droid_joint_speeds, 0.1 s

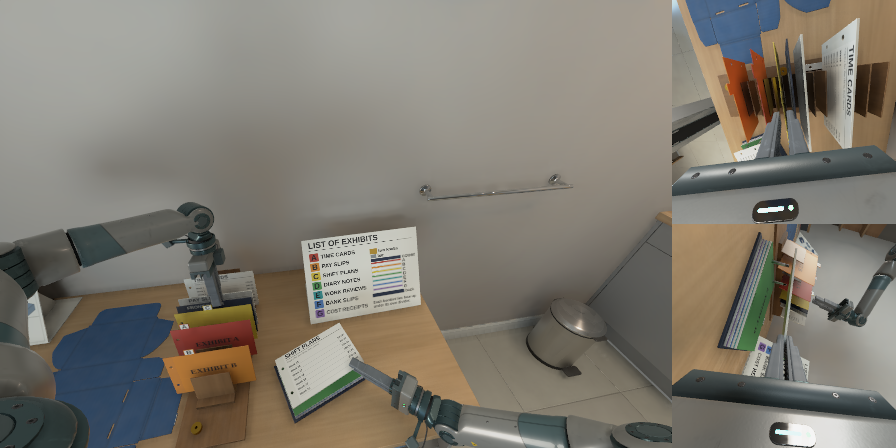R joints 52 21 -119 78 -122 -40 -100, 499 116 101, 20 98 -6, -9 8 99, 3. L joints 53 73 -66 93 88 -86 -41, 481 534 214, -18 -11 -98, 84 50 -21, 12. Torso joints 911. Base. Camera 137 34 852, 75 29 -59, 36 -93 0

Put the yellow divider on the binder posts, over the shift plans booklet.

[-0.04, -0.08, -0.08, -0.18, 0.00, -0.07, 0.02, 1.00, -0.14, -0.04, -0.04, -0.03, -0.06, 0.17, 0.00, 0.90, 0.000, 0.000, 0.000, 0.00]
